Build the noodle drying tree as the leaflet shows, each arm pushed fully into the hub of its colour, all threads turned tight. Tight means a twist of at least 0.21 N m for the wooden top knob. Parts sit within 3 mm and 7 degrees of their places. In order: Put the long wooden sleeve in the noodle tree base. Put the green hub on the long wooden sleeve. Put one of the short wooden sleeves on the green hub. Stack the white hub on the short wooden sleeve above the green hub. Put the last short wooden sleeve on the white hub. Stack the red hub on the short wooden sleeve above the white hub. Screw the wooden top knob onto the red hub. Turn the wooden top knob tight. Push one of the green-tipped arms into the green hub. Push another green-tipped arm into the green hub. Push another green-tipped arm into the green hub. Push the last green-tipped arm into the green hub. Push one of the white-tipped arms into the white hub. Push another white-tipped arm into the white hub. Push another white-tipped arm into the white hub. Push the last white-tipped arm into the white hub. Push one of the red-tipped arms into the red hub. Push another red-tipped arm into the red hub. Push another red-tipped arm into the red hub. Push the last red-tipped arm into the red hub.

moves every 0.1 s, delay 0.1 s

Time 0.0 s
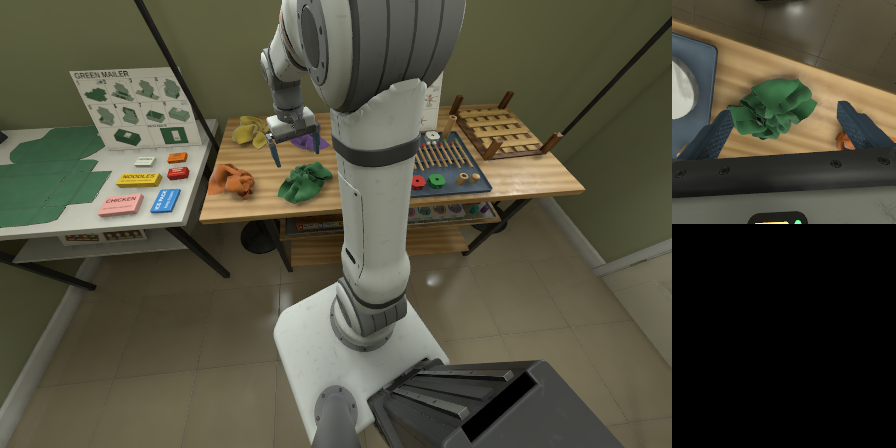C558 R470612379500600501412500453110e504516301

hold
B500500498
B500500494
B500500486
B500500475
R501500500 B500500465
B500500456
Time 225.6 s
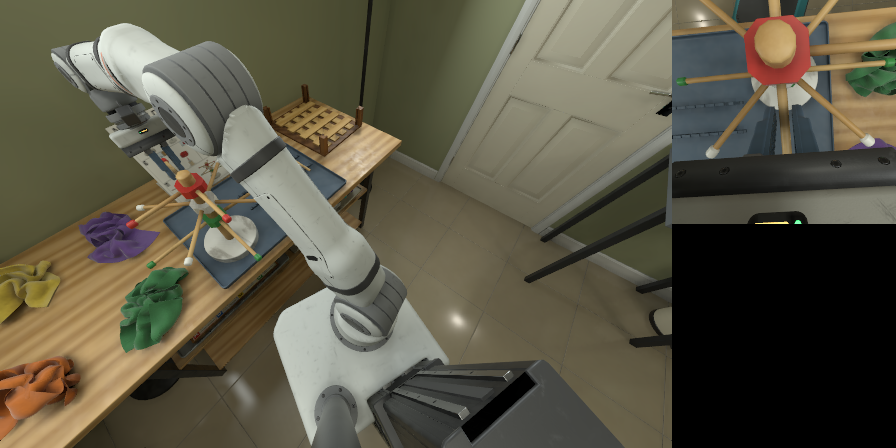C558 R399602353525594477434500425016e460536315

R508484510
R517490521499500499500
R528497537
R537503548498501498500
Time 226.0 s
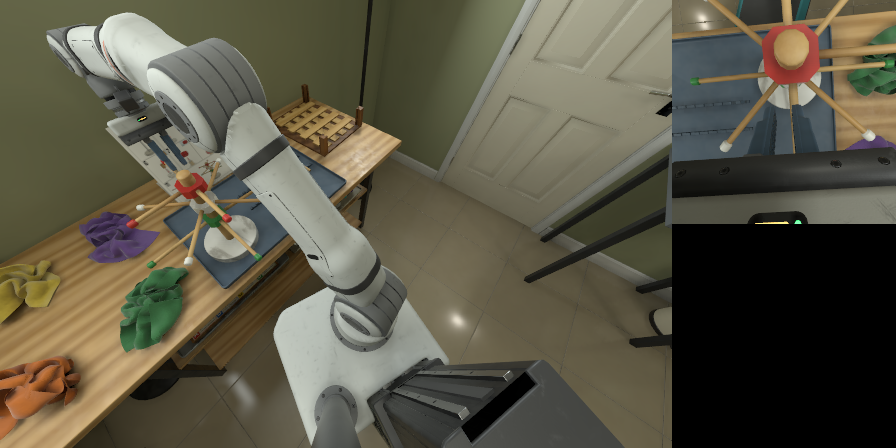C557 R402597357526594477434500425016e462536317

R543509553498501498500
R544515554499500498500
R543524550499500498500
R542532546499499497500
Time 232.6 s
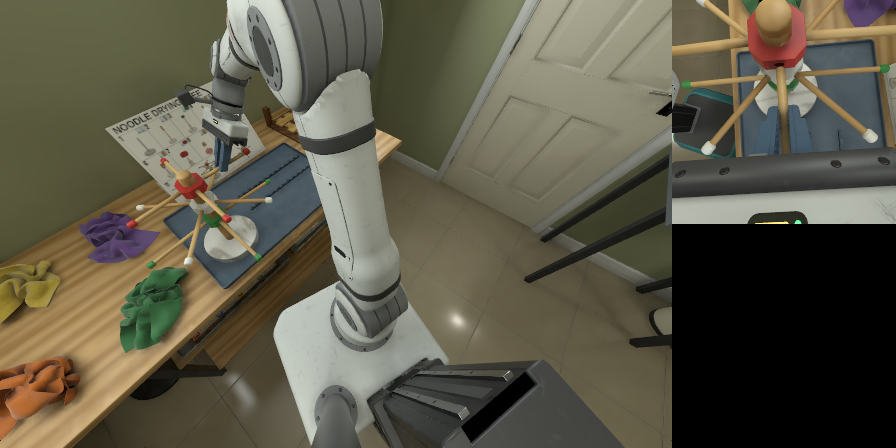C558 R423602358465585461424499565009e492520310

R497500496
R496500496
R496500495
R496499495
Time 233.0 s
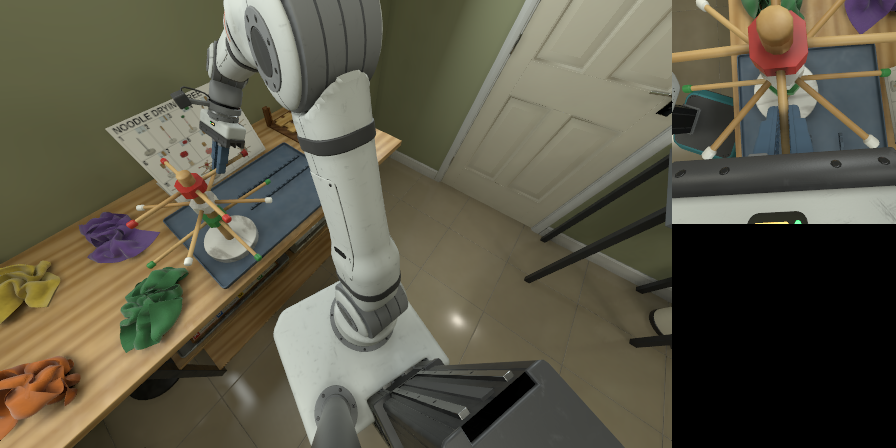C558 R422603357465585461424499565009e492520309

R497499496
R497499497
R498500498
R498500498
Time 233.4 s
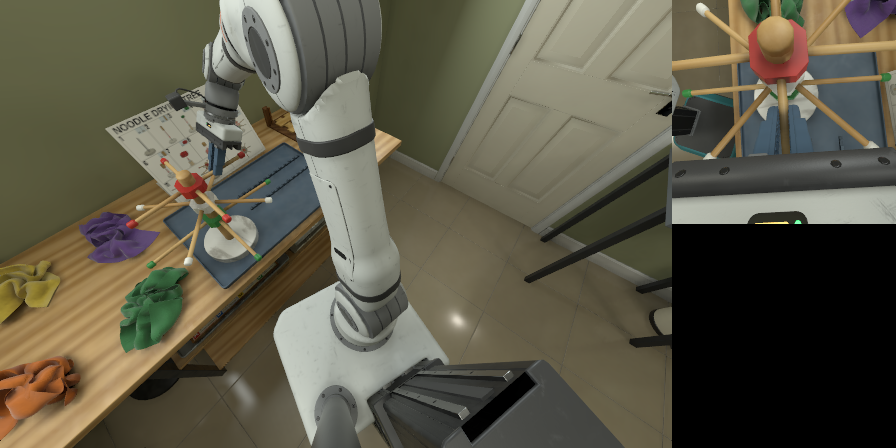C558 R420602355465585461424499565009e492520308

hold
R499500498
hold
hold
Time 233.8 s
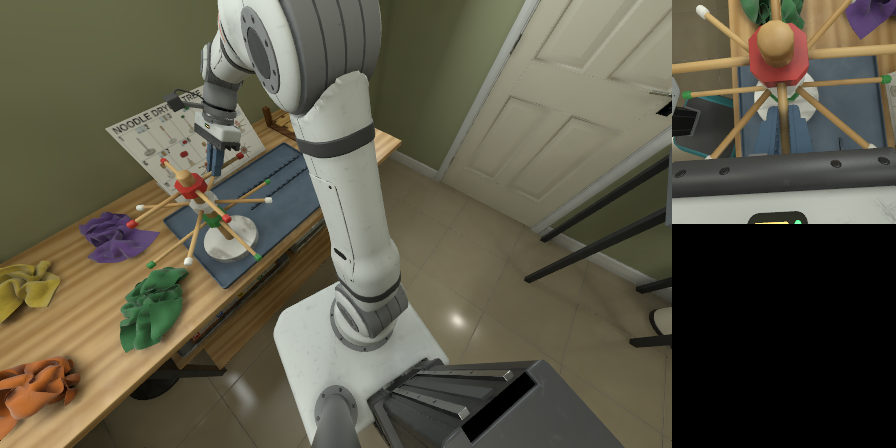C558 R420602354465585461424499565009e492519308

R499500499499500500521
hold
hold
hold
hold
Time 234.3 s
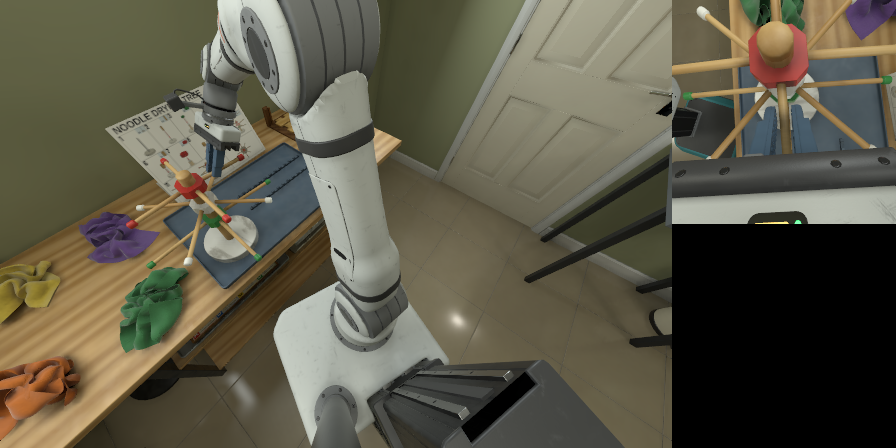C558 R419602354465585460424500565019e492520308

hold
R501498500
R501489500
R501478501
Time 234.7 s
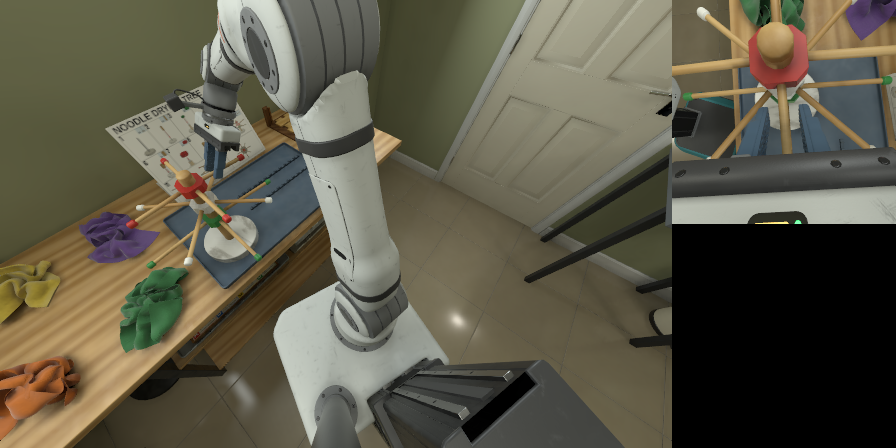C558 R419602354465585460424500565030e492520308

R505469507
R511465513
R515466519
R517469520
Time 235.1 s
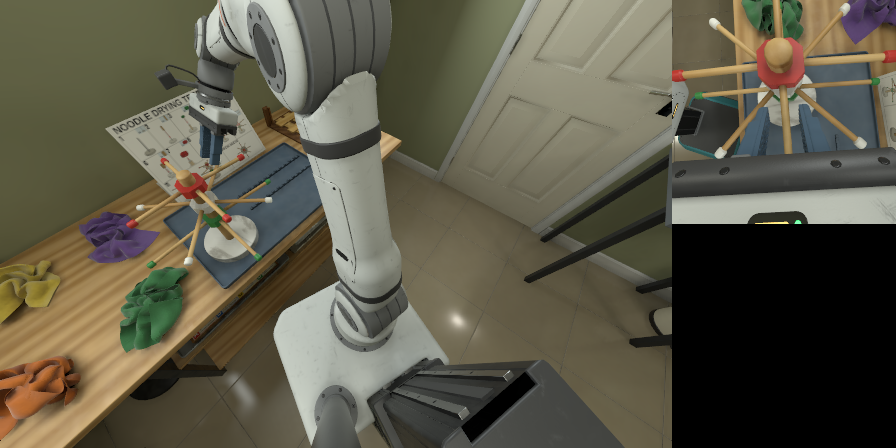C558 R422591357465585460424500565030e494519307

R514476516
R510482510
R505491505
hold
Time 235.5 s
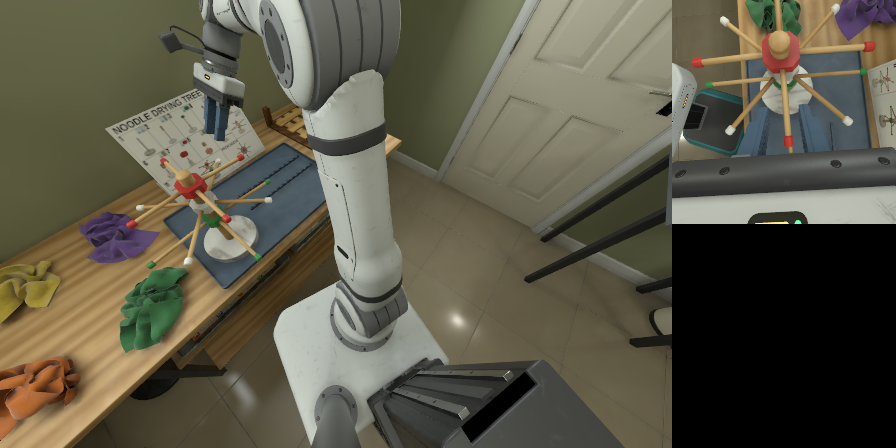C558 R427581363465585460424500566030e496519308

hold
hold
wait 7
R500499500
hold
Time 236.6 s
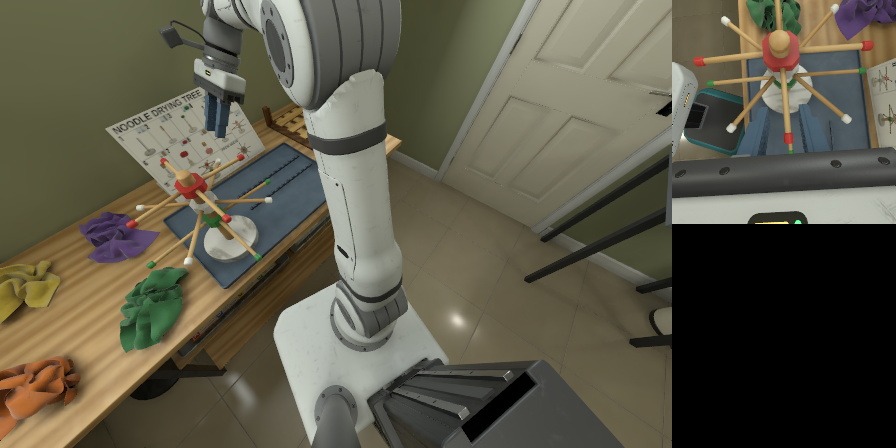C558 R428580364465585460424500566030e496519309

hold
hold
hold
hold
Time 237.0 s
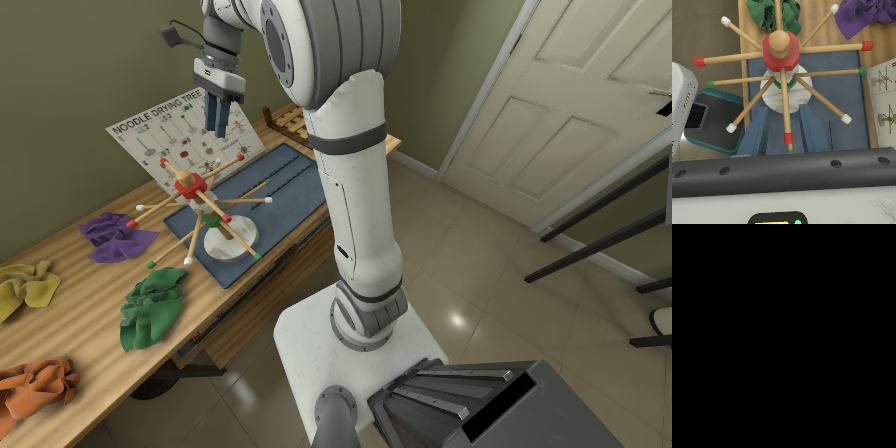C558 R428580364465585460424500566030e496519309

hold
hold
hold
hold
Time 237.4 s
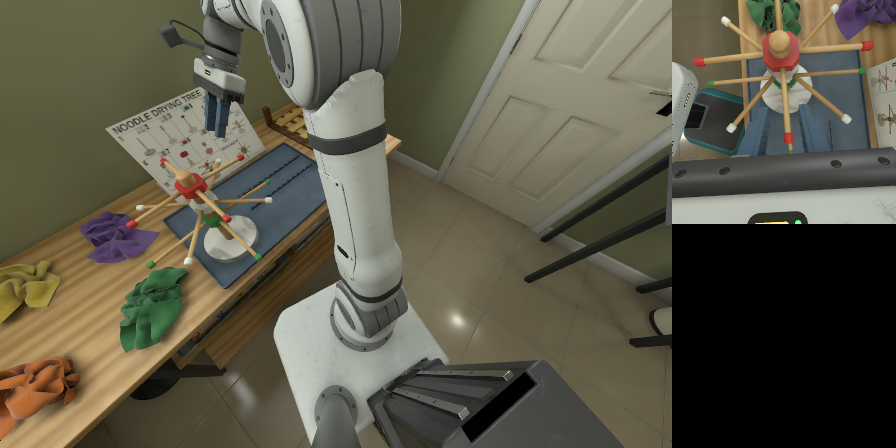C558 R428580364465585460424500566030e496519309

done
